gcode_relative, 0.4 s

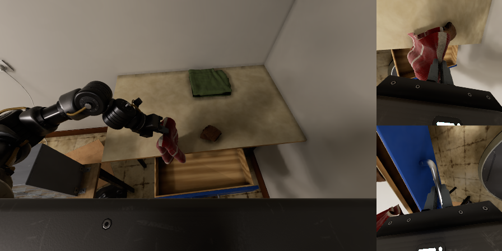R 200 -102 728, 71 8 -70, -70 -8 -71, 12. L 440 99 1069, 18 -54 -82, -11 -84 53, 8. Base. Head 0 58. Camera 121 1 1626, 53 0 -85, 0 -100 0

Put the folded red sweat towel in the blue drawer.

T1 G91 G1 X-12.7 Y-1.4 Z0.0 A0.0 B0.0 C0.0 S0.0
T2 G91 G1 X0.0 Y0.0 Z0.0 A0.0 B0.0 C0.0 S4.2
